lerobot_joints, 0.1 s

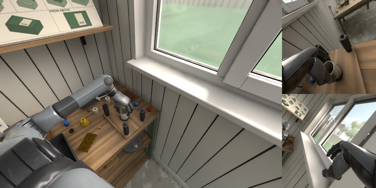R joints -33 63 77 118 132 -76 -28, 363 -441 445, 43 37 -82, 64 52 57, 44, tips 16 16 123, 26 76 124, 6 77 125, -13 40 66. L joints 0 61 0 107 94 -79 -60, 460 356 65, -1 0 -100, -27 96 0, 41, tips 18 -17 124, 26 -75 124, 6 -75 124, -14 -43 56. Torso joints 706. Base. Head 30 42. Camera 123 42 618, 64 37 -67, 50 -87 0
{"right_j1.pos": -33.0, "right_j2.pos": 63.4, "right_j3.pos": 77.4, "right_j4.pos": 117.7, "right_j5.pos": 132.5, "right_j6.pos": -76.4, "right_j7.pos": -28.2, "right_grip.pos": 46, "right_thumb_x.pos": 16.1, "right_thumb_y.pos": 16.3, "right_thumb_z.pos": 123.0, "right_index_x.pos": 26.2, "right_index_y.pos": 76.3, "right_index_z.pos": 124.2, "right_middle_x.pos": 5.6, "right_middle_y.pos": 77.0, "right_middle_z.pos": 124.6, "right_ring_x.pos": -13.1, "right_ring_y.pos": 40.4, "right_ring_z.pos": 66.3, "left_j1.pos": -0.5, "left_j2.pos": 60.8, "left_j3.pos": 0.1, "left_j4.pos": 107.4, "left_j5.pos": 93.9, "left_j6.pos": -79.3, "left_j7.pos": -59.6, "left_grip.pos": 43, "left_thumb_x.pos": 17.6, "left_thumb_y.pos": -17.0, "left_thumb_z.pos": 123.6, "left_index_x.pos": 26.1, "left_index_y.pos": -74.5, "left_index_z.pos": 124.5, "left_middle_x.pos": 5.6, "left_middle_y.pos": -74.7, "left_middle_z.pos": 124.2, "left_ring_x.pos": -13.6, "left_ring_y.pos": -43.1, "left_ring_z.pos": 56.3, "t1.pos": 706.0, "forward.pos": 0.0, "left.pos": 0.0, "turn_left.pos": 0.0, "pan.pos": 29.9, "tilt.pos": 42.0}

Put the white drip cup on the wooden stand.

{"right_j1.pos": -33.0, "right_j2.pos": 63.5, "right_j3.pos": 77.3, "right_j4.pos": 117.7, "right_j5.pos": 132.5, "right_j6.pos": -76.4, "right_j7.pos": -28.2, "right_grip.pos": 46, "right_thumb_x.pos": 15.7, "right_thumb_y.pos": 15.6, "right_thumb_z.pos": 123.0, "right_index_x.pos": 26.7, "right_index_y.pos": 77.1, "right_index_z.pos": 124.1, "right_middle_x.pos": 5.6, "right_middle_y.pos": 77.6, "right_middle_z.pos": 124.1, "right_ring_x.pos": -13.4, "right_ring_y.pos": 41.1, "right_ring_z.pos": 65.6, "left_j1.pos": -0.4, "left_j2.pos": 60.4, "left_j3.pos": -0.5, "left_j4.pos": 106.8, "left_j5.pos": 93.4, "left_j6.pos": -79.0, "left_j7.pos": -60.1, "left_grip.pos": 27, "left_thumb_x.pos": 19.6, "left_thumb_y.pos": -49.0, "left_thumb_z.pos": 114.6, "left_index_x.pos": 25.1, "left_index_y.pos": -57.5, "left_index_z.pos": 120.6, "left_middle_x.pos": 5.6, "left_middle_y.pos": -59.9, "left_middle_z.pos": 119.1, "left_ring_x.pos": -13.4, "left_ring_y.pos": -42.7, "left_ring_z.pos": 56.7, "t1.pos": 706.0, "forward.pos": 0.0, "left.pos": 0.0, "turn_left.pos": 0.0, "pan.pos": 29.9, "tilt.pos": 42.0}
